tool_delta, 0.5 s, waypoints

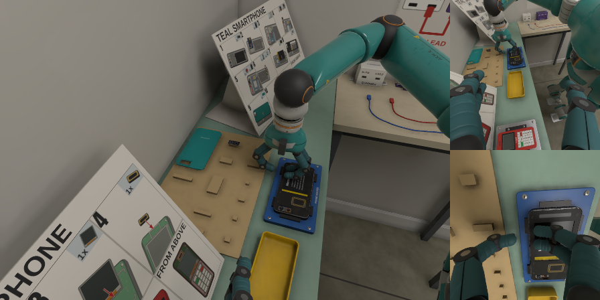R 125 518 470, 0 100 0, 95 0 -32, 24, tips 0 -21 129, 12 20 131, -12 20 130. L 74 319 96, 37 51 78, 87 11 -48, 126, tips 0 75 145, 12 -74 147, -12 -74 147. Camera 536, -1 68 73, 100 2 0

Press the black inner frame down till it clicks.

R495509489500500500518t500488501i500511500m500511500
